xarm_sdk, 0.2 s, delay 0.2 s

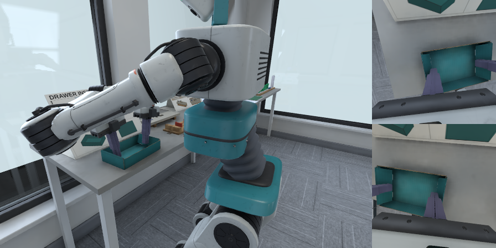R 432 -67 37, 1 16 -99, -6 -98 -16, 0. L 443 99 38, -1 -17 -99, -7 -98 17, 0. Base. Camera -146 607 415, 44 -84 -32, -88 -47 0
right.set_servo_cartesian([432.2, -67.3, 37.4, -170.5, -0.1, -3.7])
right.set_gripper_position(0)
left.set_servo_cartesian([442.5, 99.0, 38.0, 170.2, 0.0, -3.8])
left.set_gripper_position(0)
base.move(0.0, 0.0, 0.0)

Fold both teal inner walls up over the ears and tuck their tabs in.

right.set_servo_cartesian([431.8, -72.3, 23.5, -174.4, -0.1, -3.9])
right.set_gripper_position(33)
left.set_servo_cartesian([443.9, 103.1, 23.5, 174.3, 0.2, -3.9])
